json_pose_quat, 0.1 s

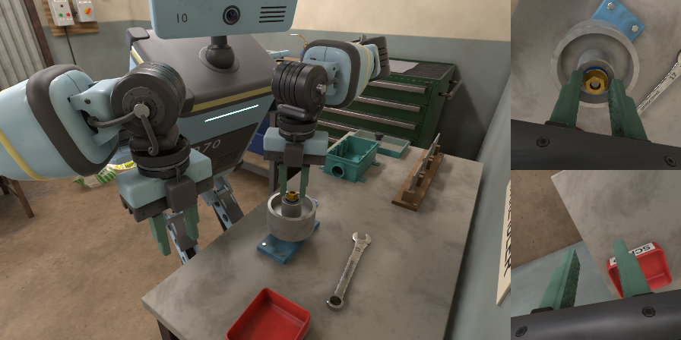R 444 -316 1017, 0 0 -100, 0 100 0, 36. L 445 -66 988, -1 1 -100, 81 58 0, 27. Base. Camera 769 -451 1323, -65 57 -50, 67 74 -1
{"right": {"position": [0.444, -0.316, 1.017], "rotation": [0.002, -0.002, 1.000, 0.001], "gripper": 0.036}, "left": {"position": [0.445, -0.066, 0.988], "rotation": [0.004, -0.457, -0.890, -0.001], "gripper": 0.027}, "base": [0.000, 0.000, 0.000]}

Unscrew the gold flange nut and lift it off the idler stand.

{"left": {"position": [0.445, -0.065, 0.988], "rotation": [0.003, -0.658, -0.753, -0.002]}}
